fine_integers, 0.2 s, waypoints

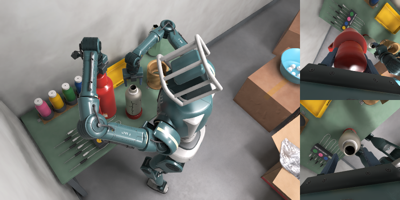R 366 -80 344, -1 0 -100, -78 -63 1, 74. L 402 142 607, 0 1 -100, 2 -100 -1, 70. Base. Camera -72 590 1444, 23 -48 -85, -87 -49 5
36567,-7997,34405,28283,-13563,-99,7400,40196,14247,60703,-31336,-386,67,7009,0,0,0

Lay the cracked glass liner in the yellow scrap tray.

36570,-7797,32905,28292,-13555,-97,7000,40185,14209,60779,-31333,-402,70,6029,-23,-8,0
